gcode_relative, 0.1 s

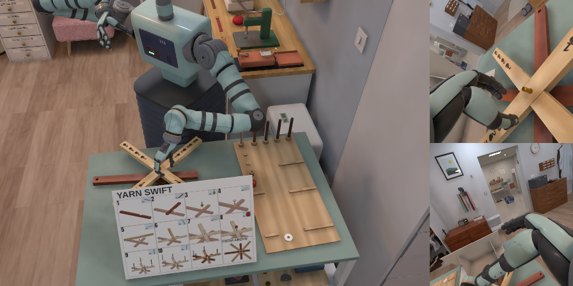R 342 72 499, -2 91 -42, 100 4 4, 81, tips 13 -10 103, 18 89 104, 3 90 105. L 440 311 86, 1 18 -98, -100 7 0, 39, tips 12 -14 105, 19 -65 106, 6 -65 105. Base. Camera 1091 1012 1185, -56 -41 -72, -59 81 -1

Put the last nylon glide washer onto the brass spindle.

T2 G91 G1 X0.1 Y0.3 Z5.9 A0.0 B0.0 C0.0 S38.7
